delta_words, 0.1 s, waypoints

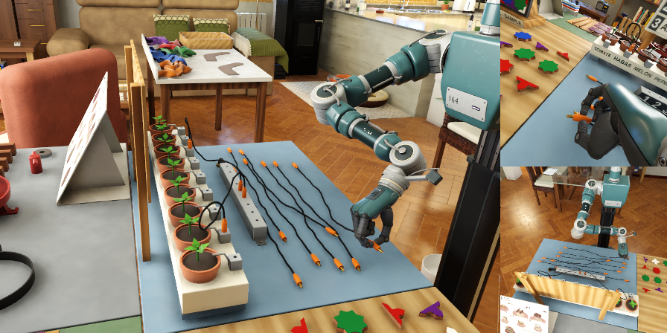R 303 565 807, 3 95 -32, -93 -9 -35, 0, tips 17 35 106, 22 56 108, 6 44 66, -10 40 59, -21 40 53. Base. Camera 1414, 2 42 91, 100 -5 0

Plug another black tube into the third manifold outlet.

R left 16 up 13 away 11 tipaway 4 ccw 2 tipleft 3 open 1t501508495i498492495m500500498r500501499l500501499 B500500501
